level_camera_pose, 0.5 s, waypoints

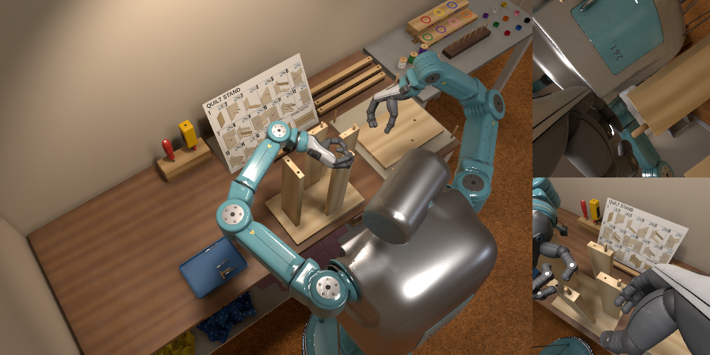R 312 1155 854, -12 82 -56, -61 39 69, 38, tips 15 20 124, 21 74 125, 4 73 125. L 223 1183 793, 88 19 43, -43 -3 90, 6, tips 17 -32 107, 18 -62 108, 6 -43 74. Base. Camera 2397, -2 86 51, 100 2 0
R578789463488582444439539569038t500500500i500500500m500500500 L556796448588519543457497590006t500500500i500500500m500500500 B500500500

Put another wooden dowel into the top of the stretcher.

Rt500499500 L554793448589519542457497590007m500500499
